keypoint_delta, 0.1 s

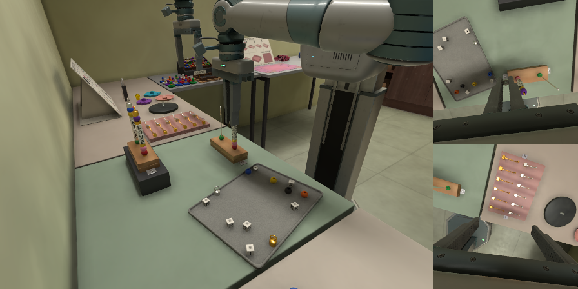R -117 146 967, 0 100 0, -62 0 78, 128. L 34 242 595, 0 100 0, -51 0 86, 14. Base. Camera 400, -2 47 88, 100 4 0

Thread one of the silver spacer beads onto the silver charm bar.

R500500500500500500500500500 L484471561503500498498500505 B500500500
